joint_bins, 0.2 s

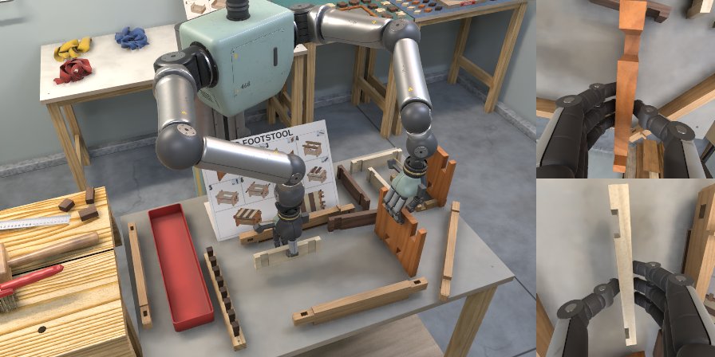R joints 96 38 -121 110 -63 -1 4, 451 -192 934, -6 2 -100, -92 39 6, 10, tips 0 -14 144, 23 14 146, 0 14 146, -23 14 146. L joints 101 11 -119 68 -65 23 38, 631 81 1019, -2 -8 -100, 34 94 -8, 12, tips 0 15 144, 23 -15 146, 0 -15 146, -23 -14 146. Torso joints 844. Base. Camera 1126 -832 1995, -58 49 -65, 67 74 -3

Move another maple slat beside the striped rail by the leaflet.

126 119 132 146 125 120 152 0 128 128 128 128 128 128 128 128 128 128 128 128 128 128 128 128 128 128 128 0 128 128 129 128 128 128 128 128 128 128 128 127 128 128 128 128
